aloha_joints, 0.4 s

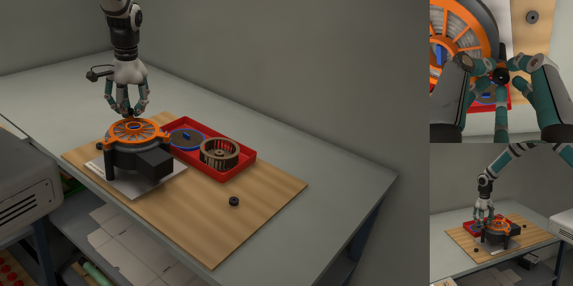R joints -23 45 94 0 41 0, 591 222 152, 0 0 -100, 92 39 0, 33, tips 0 -25 147, 24 -7 147, 14 20 147, -14 20 146, -23 -8 146. Torso joints 849. Base. Camera -59 -485 652, 71 46 -53, 58 -81 7
[-0.395, 0.794, 1.636, -0.002, 0.707, -0.003, 0.21, 0.000, -0.025, 0.147, 0.024, -0.007, 0.147, 0.014, 0.020, 0.147, -0.014, 0.020, 0.146, -0.023, -0.008, 0.146, 0.849, 0.000, 0.000, 0.000]

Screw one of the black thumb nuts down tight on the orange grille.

[-0.394, 0.795, 1.634, 0.001, 0.709, -0.874, 0.21, 0.000, -0.024, 0.146, 0.024, -0.007, 0.147, 0.014, 0.020, 0.147, -0.014, 0.020, 0.146, -0.023, -0.008, 0.146, 0.849, 0.000, 0.000, 0.000]
